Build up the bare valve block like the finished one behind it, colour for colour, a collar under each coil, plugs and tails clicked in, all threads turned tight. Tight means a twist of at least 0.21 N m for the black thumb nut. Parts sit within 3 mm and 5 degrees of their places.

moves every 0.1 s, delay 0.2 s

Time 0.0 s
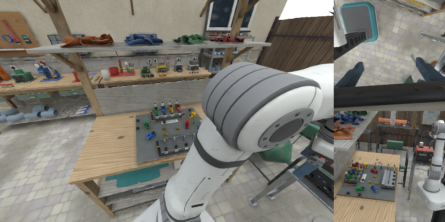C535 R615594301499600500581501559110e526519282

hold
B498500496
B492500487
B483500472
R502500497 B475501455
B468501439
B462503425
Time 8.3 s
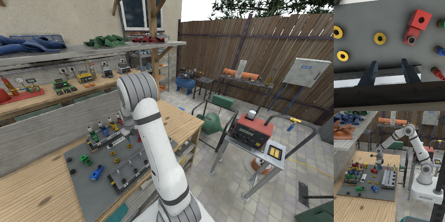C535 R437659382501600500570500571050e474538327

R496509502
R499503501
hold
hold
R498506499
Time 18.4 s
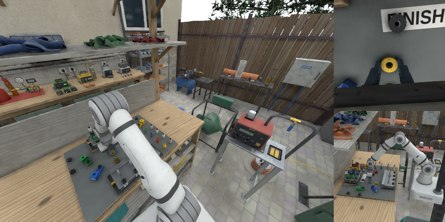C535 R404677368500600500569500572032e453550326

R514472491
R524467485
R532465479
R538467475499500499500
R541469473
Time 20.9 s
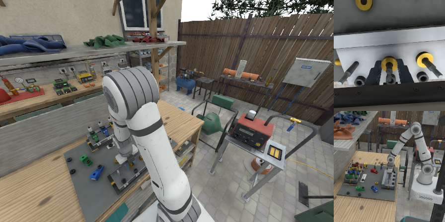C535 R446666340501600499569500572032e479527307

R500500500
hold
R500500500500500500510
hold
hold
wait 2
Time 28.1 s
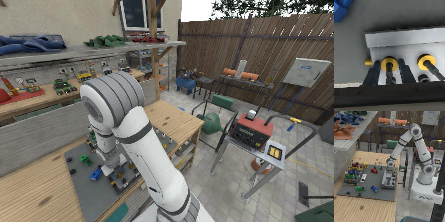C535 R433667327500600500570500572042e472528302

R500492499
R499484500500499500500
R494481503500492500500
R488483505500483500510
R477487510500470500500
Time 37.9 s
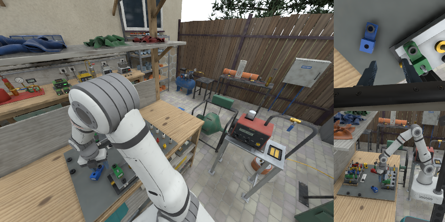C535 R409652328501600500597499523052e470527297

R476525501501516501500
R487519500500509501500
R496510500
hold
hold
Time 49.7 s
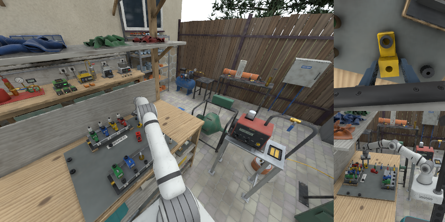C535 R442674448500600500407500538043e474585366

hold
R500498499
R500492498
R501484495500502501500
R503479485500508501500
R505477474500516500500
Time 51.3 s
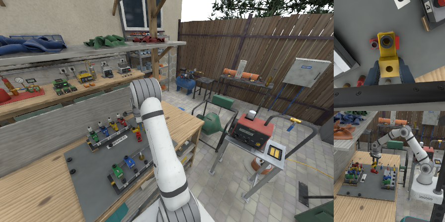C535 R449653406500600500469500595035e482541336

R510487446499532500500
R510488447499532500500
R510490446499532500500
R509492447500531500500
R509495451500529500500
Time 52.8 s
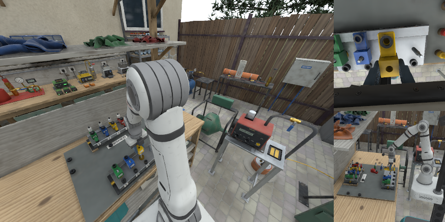C535 R458647353500600499570500571035e494521300

R500524500499500499500
R499525500
R499523501500500500500
R500517500
R500511500
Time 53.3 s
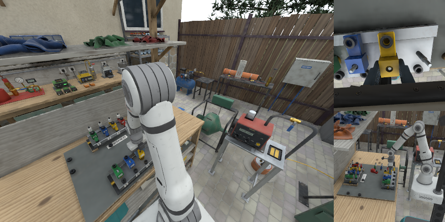C535 R459659353501600498570500571035e488525308

R500505500
hold
hold
R500499500
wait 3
R500500500500500500510
R500500500500500500509
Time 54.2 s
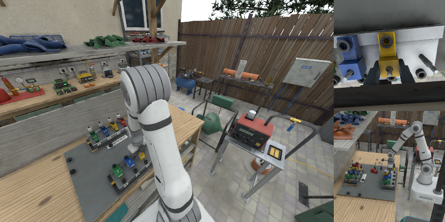C535 R458661353501600499570500571035e487526311

hold
hold
R500497500
R500488500
R500481500
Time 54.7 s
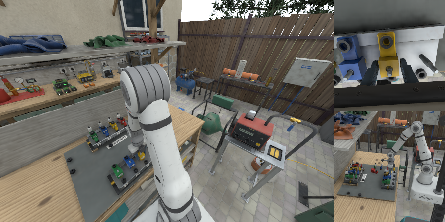C535 R458661353501600499570500571044e487526311

R501478501
R499481507501500500500
R494486519501501501500
R490491531502502501500
R486496544502503501500
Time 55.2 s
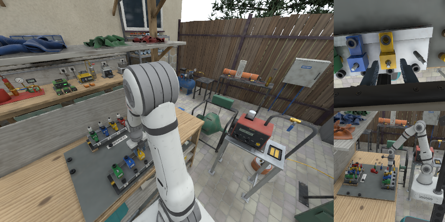C535 R457652357500600500571500571044e491523306

R484499551503504502500
R483501555503504502500
R483502555504504502500
R483504555504503503500
R484505555504503503500
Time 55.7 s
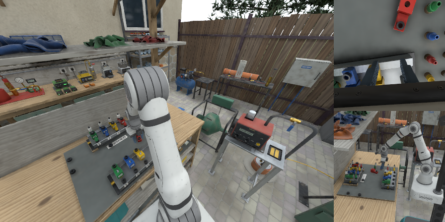C535 R450651383498600504575499566044e485530320

R484506555503504503500
R483507555504504502500
R483507555504504502500
R483508554504503503500
R483509554503503503500
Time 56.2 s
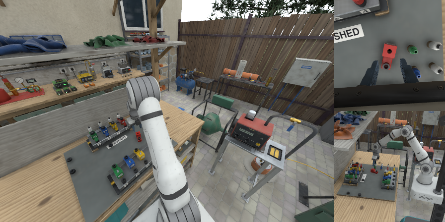C535 R441654411494599510579498561044e479543337

R483509554503504503500
R483510554504504503500
R483511554504504503500
R483512554504503503500
R484514552503503503500
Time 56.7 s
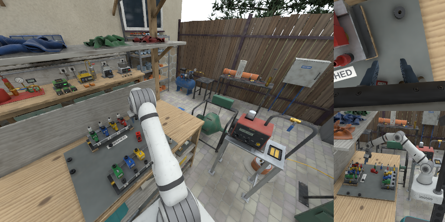C535 R433659437491598515583499556044e475558350

R485516547503503502500
R488516539503503502500
R491515526
R496511514
R498505505
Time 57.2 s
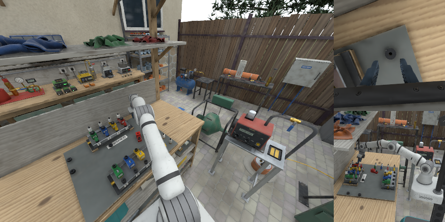C535 R426667461488597520586500552044e470587365

hold
hold
R500500500
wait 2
R500507501
R499514501
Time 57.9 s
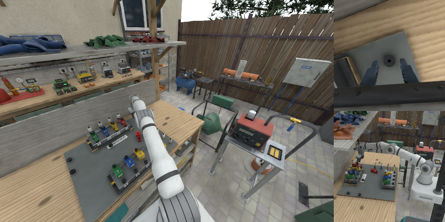C535 R425669463488597521586500552044e469595367

R499518501
R499515500
R500509500
hold
hold
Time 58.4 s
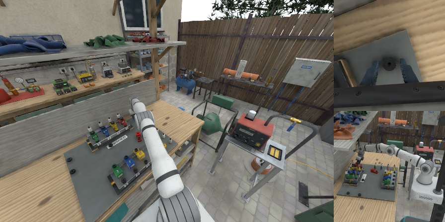C535 R425676463488597521586500552044e469599368

hold
hold
R500500500500501500473
hold
hold
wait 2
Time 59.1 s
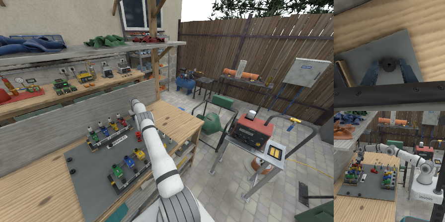C535 R425676464488597521586500551035e469600368

hold
R500498499
R501492499500499500500
R501485496500497500500
R505481487500491498500
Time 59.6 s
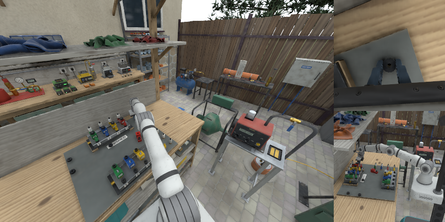C535 R425676463488597521586500551026e469599368

R508480475499483495500
R512478461499473493500
R515479452498467492500
R517480447497463492500
R517482446497462492500
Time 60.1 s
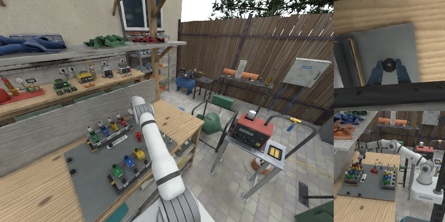C535 R429666451489598517567495574026e472574360

R517484445496461493500
R517484445496461494500
R517485445496460495500
R517486445495460496500
R517487444495460497500
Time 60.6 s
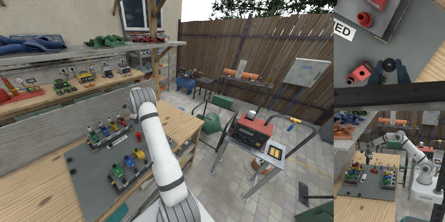C535 R437657423493600505504495600026e477551345

R517487444495460498500
R517488444494460499500
R517488445494460499500
R517489445494460500500
R517490444493460501500
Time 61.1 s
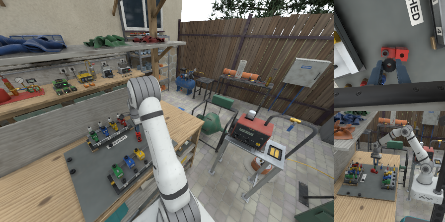C535 R445651397496600495442502582026e481538333

R518492444493459503500
R518493445492460504500
R516496448493463504500
R513499455493468504500
R509504468495477503500
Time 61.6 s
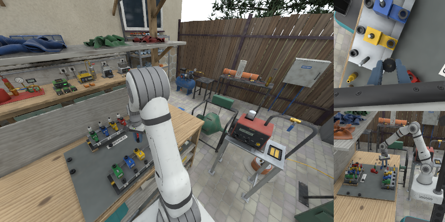C535 R454646368501598482403505522026e487528316

R506506482497486502500
R503505492498494501500
hold
hold
hold
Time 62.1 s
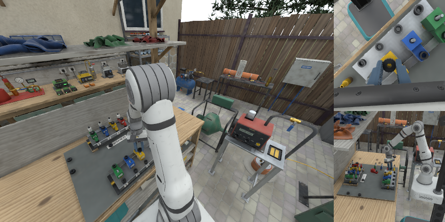C535 R458648353503597476401500486026e490525310

R499504501
R499508501
R500511501
R500510500
R500509500
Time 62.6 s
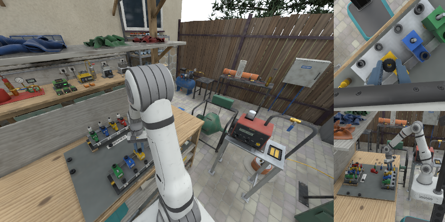C535 R458651353504597475401500486026e488526312

R500508500
R500505500
hold
hold
R500500500500500500490
hold
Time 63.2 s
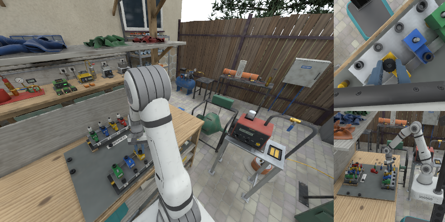C535 R458653353504597476401500486025e487527314

hold
hold
R500500500500500500512
hold
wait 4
R500500500501499501500
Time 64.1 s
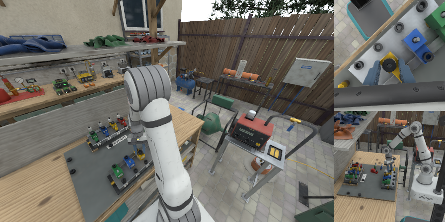C535 R459654353504597476401500486037e487527314

R500501500504496501500
R500501500507494502500
R499501500509493503500
R500501500509493503500
R500500500509492502500
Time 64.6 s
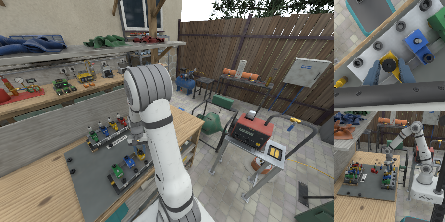C535 R458654353502599484402499479037e488525311

R500500500509493502500
R499500500508494502500
R500500500506495501500
hold
R500500500501499500500
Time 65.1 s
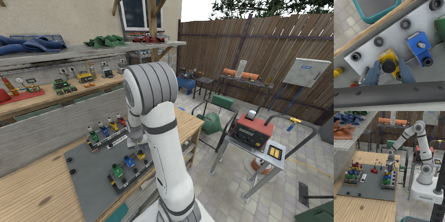C535 R458654353500600499406500467037e490523305

R500500500500500500482
hold
hold
hold
hold
hold
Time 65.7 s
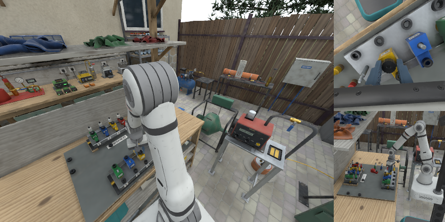C535 R458654354500600499406500466027e490523305

hold
R499500500500500500490
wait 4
R499500500500525500500
R499500500500550500500
R499500500500562500500
R499500500500563500500
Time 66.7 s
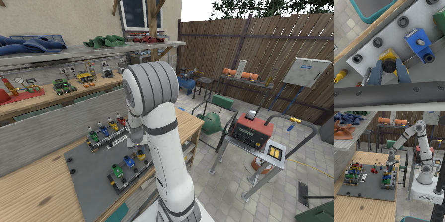C535 R458654354500600499400500499026e490523305

R499500500500563500500
R499500500500563500500
R499500500500563500500
R499500500500563500500
R499500500500563500500
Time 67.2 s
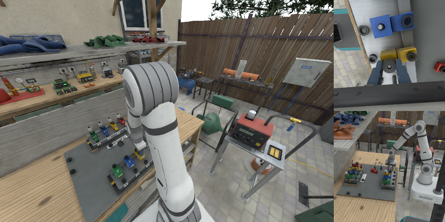C535 R458654354500600500456501590026e490523305

R499500500500563500500
R499500500500563500500
R499500500500563500500
R499500500500564501500
R499500500500564501500
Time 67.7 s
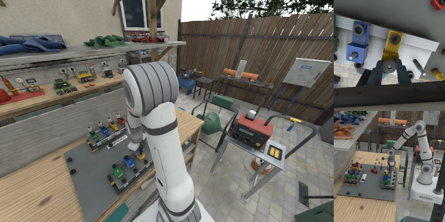C535 R458654354501600500552500585026e490523305

R499500500500563501500
R499500500500562501500
R499500500500563501500
R499500500500563501500
R499500500500562501500
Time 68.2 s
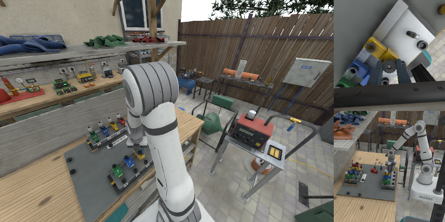C535 R458654354501600500599499490026e490523305

R499500500500562501500
R499500500500563501500
R499500500500563501500
R499500500500563501500
R499500500500562500500
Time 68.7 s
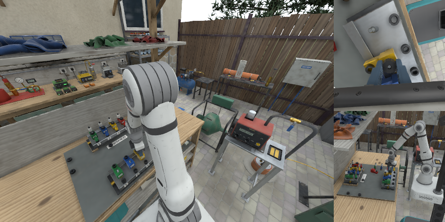C535 R458655354501600499534499406026e490523305

R499500500500562500500
R499500500501559500510
R499500500501538500509
R499500500500515500500
hold
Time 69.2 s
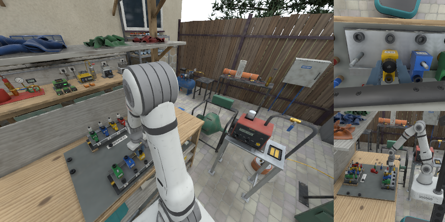C535 R458655354501600500434500425032e490523305

R501500500500496500500
R501500500500475500500
R500500500500452500500
R500499500500440500500
R500499500500438500500
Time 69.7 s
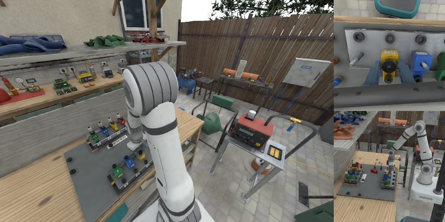C535 R458655354501600499448500415035e490523305

R500499500500438500500
R500500500500437500500
R500500500500437500500
R500500500500438500500
R500500500500438500500
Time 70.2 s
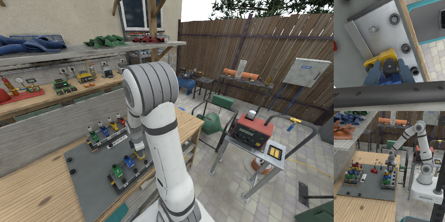C535 R458654354500600500554500416035e490523305

R500500500500437500500
R500499500500437500500
R500499500500438500500
R500500500500438500500
R500500500500438500500
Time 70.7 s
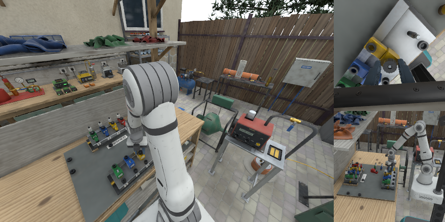C535 R458654354500600500597500523035e491523305

R500500500500438499500
R501499500500437499500
R500499500500437500500
R500499500500438500500
R500500500500438500500
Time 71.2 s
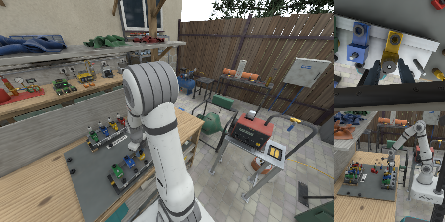C535 R458654354500600499521501598035e491523305

R500500499500437500500
R500500500500437500500
R500499500500438500500
R500499500500438500500
R500500500500438500500
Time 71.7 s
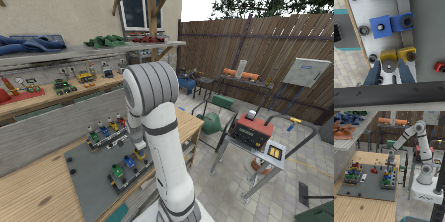C535 R458654354501600499421501562035e490523305

R500500500500437500500
R500500500500441500484
R500499500500463501500
R501499500500486501500
R500500500
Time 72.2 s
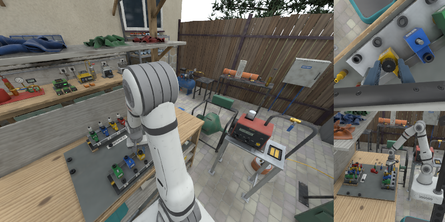C535 R458654354500600499405500469029e491523305

hold
R499500500500500500500
hold
R499500500500500500490
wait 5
R499500500500525500500
R499500500500550500500
R499500500500562500500
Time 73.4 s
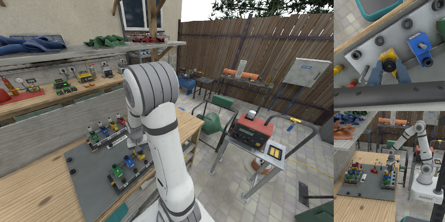C535 R458654354500600499405500469027e490523305

R499500500500563500500
R499500500500564500500
R499500500500564500500
R499500500500564500500
R499500500500564500500
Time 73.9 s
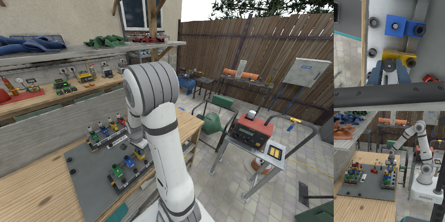C535 R458654354500600500428500570027e490523305

R499500500500563500500
R499500500500563500500
R499500500500564500500
R499500500500564501500
R499500500500563501500
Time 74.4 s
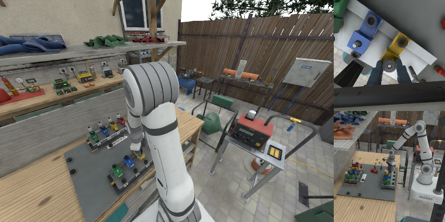C535 R458654354501600500532500595027e490523305

R499500500500563500500
R499500500500563500500
R499500500500563501500
R499500500500563501500
R499500500500563501500
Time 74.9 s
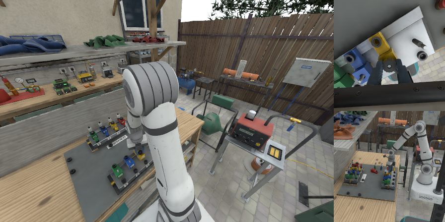C535 R458654353501600500599499512027e490523305

R499500500500562501500
R499500500500562500500
R500500500500563500500
R500500500500563501500
R500500500500563500500
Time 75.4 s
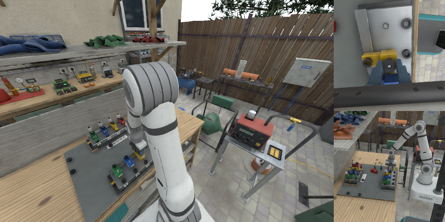C535 R458654354501600499563499422027e490523305

R500500500500562500500
R500500500500562500500
R500500500500559500510
R500500500500538500508
R500500500500515500500
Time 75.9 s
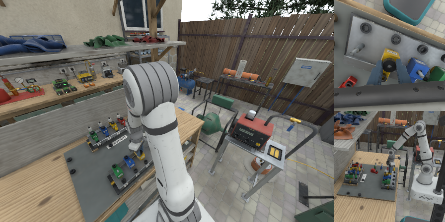C535 R458654354500600499448499415027e490523305

hold
R500500500500496500500
R500500500500475500500
R500500500501452500500
R500499500501440500500
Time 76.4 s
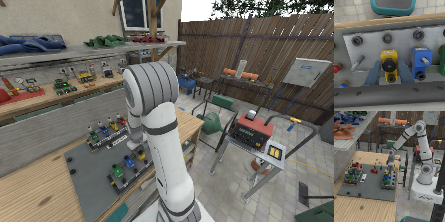C535 R458654354500600499434499425035e490523305

R500499499500438500500
R500500500500437500500
R500500500500437500500
R500500500500438500500
R500500500500438500500
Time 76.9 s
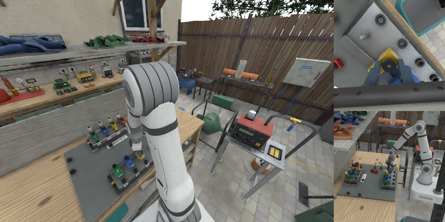C535 R458654354500600500534500406035e491523305

R500500500500438500500
R500500500500437500500
R500500500500437500500
R500500500500438499500
R500500500500438499500
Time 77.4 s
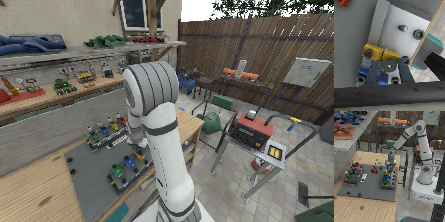C535 R458654354500600500598500478035e491523305

R500500500500437500500
R500499500500437500500
R500499500500438500500
R500500500500438500500
R500500500500438500500
